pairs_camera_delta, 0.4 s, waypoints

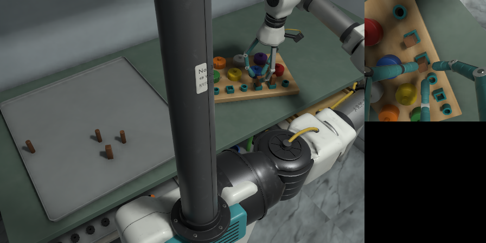R 259 -156 1156, -4 65 76, -71 52 -48, 27, tips 0 -20 199, 17 10 200, -17 10 200. Base. Camera 836, 0 -67 -74

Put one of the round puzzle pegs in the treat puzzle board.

position x=-137 y=+32 z=-66 rotation rx=-0.5 ry=-4.1 rz=-6.2 grip=-2 thumb thumb_x=+0 thumb_y=+1 thumb_z=+0 index index_x=-1 index_y=+0 index_z=+0 middle middle_x=+0 middle_y=+0 middle_z=+0 | base forward=+0 left=+0 turn_left=+0.0
